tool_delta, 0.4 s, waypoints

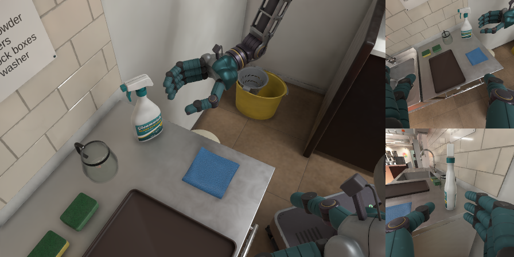R -40 782 728, -78 18 -60, -61 0 79, 88, tips 0 -60 232, 37 56 234, 0 56 234, -37 56 234. L 135 539 174, -61 68 41, 72 25 65, 202, tips 0 119 232, 37 -164 207, 0 -117 234, -37 -164 206. Camera 1789, 0 80 60, 100 0 0

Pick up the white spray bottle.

R497501545498500501501t500501500i500500500m500500500r500500500 L500500500500500500500t500500500i500499499r500500500
